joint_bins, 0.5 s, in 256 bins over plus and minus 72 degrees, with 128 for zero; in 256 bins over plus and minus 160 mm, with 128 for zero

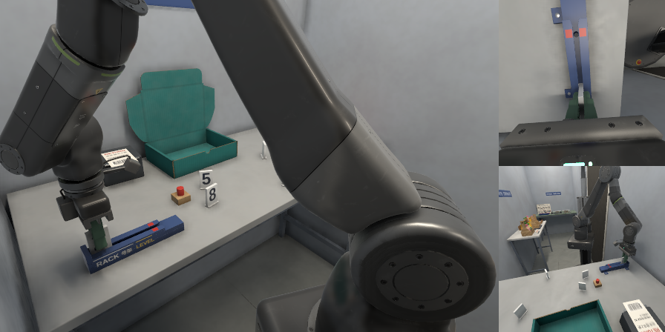R joints -58 48 88 0 44 122, 385 388 56, 0 0 -100, -90 -43 0, 7. Torso joints 489. Camera -111 239 448, 85 -28 -45, -29 -96 4

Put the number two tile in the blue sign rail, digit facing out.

128 128 128 128 128 129 95 128
